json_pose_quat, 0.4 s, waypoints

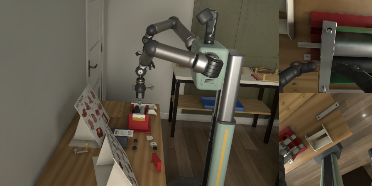R 440 -302 307, 0 0 -100, -49 -87 0, 126, tips 0 -82 142, 23 104 128, 0 80 144, -23 102 130. L 466 -88 128, -2 5 -100, 0 100 5, 27, tips 0 24 129, 23 -102 130, 0 -21 131, -23 -101 130. Base. Camera 448 1793 909, 1 -94 -35, -100 -3 6
{"right": {"position": [0.440, -0.302, 0.307], "rotation": [0.001, 0.967, -0.254, 0.000], "gripper": 0.126, "thumb": [0.000, -0.082, 0.142], "index": [0.023, 0.104, 0.128], "middle": [0.000, 0.080, 0.144], "ring": [-0.023, 0.102, 0.130]}, "left": {"position": [0.466, -0.088, 0.128], "rotation": [0.009, 0.000, -1.000, -0.026], "gripper": 0.027, "thumb": [0.000, 0.024, 0.129], "index": [0.023, -0.102, 0.130], "middle": [0.000, -0.021, 0.131], "ring": [-0.023, -0.101, 0.130]}, "base": [0.000, 0.000, 0.000]}

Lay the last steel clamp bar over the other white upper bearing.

{"right": {"index": [0.023, 0.103, 0.129], "ring": [-0.023, 0.104, 0.128]}, "left": {"position": [0.465, -0.088, 0.153], "ring": [-0.023, -0.103, 0.130]}}
